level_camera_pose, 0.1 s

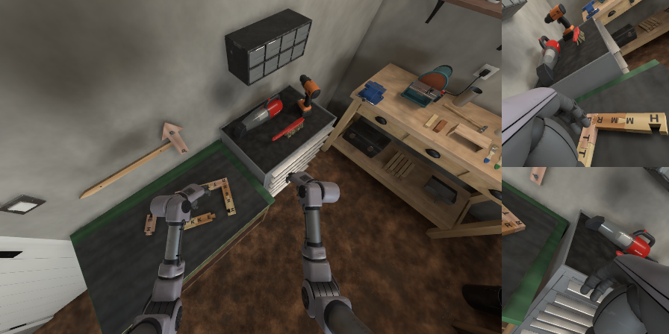R 206 766 278, 0 100 0, -44 0 90, 66, tips 15 6 125, 24 87 126, 5 87 126, -11 40 66, -27 38 59. L -236 789 225, 0 100 0, -55 0 -84, 66, tips 15 -7 124, 24 -87 125, 5 -87 126, -11 -40 66, -27 -38 59. Base. Head 0 63. Camera 1846, 0 89 45, 100 0 0
R552691320500600500456500590066t500500500i500500500m500500500r500500500l500500500 L441697306500600500445500416066t500500500i500500500m500500500r500500500l500500500 B500500500 E500500

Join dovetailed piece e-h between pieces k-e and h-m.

Ri500501500 L431687304500600500468500405066
